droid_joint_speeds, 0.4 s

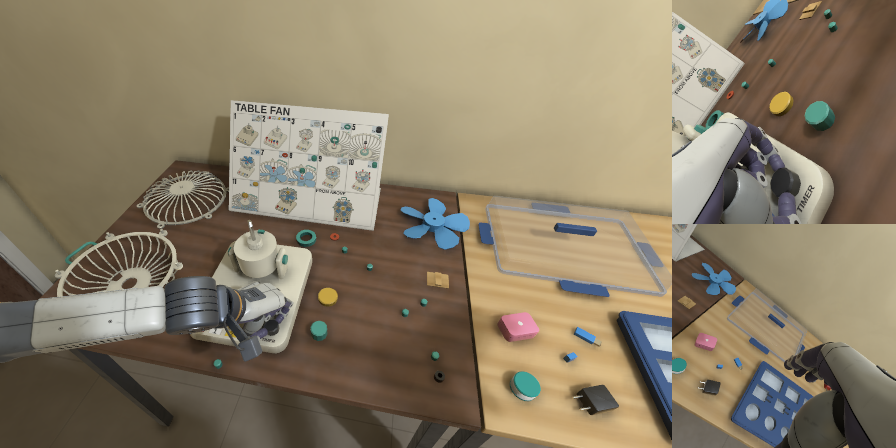R joints 96 116 -50 128 -72 91 -164, 280 -450 425, 0 0 -100, 100 0 0, 96, tips 15 -12 123, 21 106 124, 4 106 125, -13 107 122, -28 104 102. L joints 44 65 -77 124 32 -47 43, 436 198 32, 1 1 -100, -86 51 0, 12, tips 15 -27 107, 17 -64 109, 7 -45 63, -10 -43 56, -22 -42 51. Torso joints 682. Base. Head 10 44. Camera 132 14 638, 71 13 -69, 17 -98 0

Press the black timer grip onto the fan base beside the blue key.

[0.00, 0.00, 0.00, 0.00, 0.00, 0.00, 0.00, 0.00, 0.000, 0.000, 0.000, 0.000, 0.000, 0.000, 0.000, 0.000, 0.000, 0.000, 0.000, 0.000, 0.000, 0.000, 0.000, 0.00, 0.00, 0.00, -0.01, 0.00, 0.00, 0.00, 0.72, -0.004, 0.040, 0.007, -0.005, -0.046, 0.004, 0.000, 0.001, 0.013, 0.001, 0.001, 0.008, 0.002, 0.004, 0.006, 0.000, 0.000, 0.000, 0.000, 0.00, 0.00]
